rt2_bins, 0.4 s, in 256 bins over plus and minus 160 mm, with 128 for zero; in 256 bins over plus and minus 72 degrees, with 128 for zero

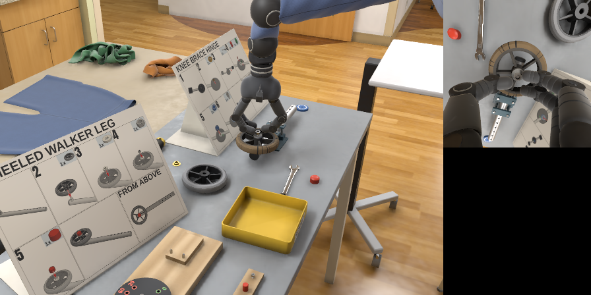R 801 -262 921, -1 0 -100, 87 49 0, 13, tips 0 -19 159, 15 17 160, -15 16 160. Base. Camera 116 740 1585, 55 -66 -51, -77 -64 1

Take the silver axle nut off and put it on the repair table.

0 125 128 128 127 128 76 233 128 128 128 128 128 128 128 128 128 128 128 128
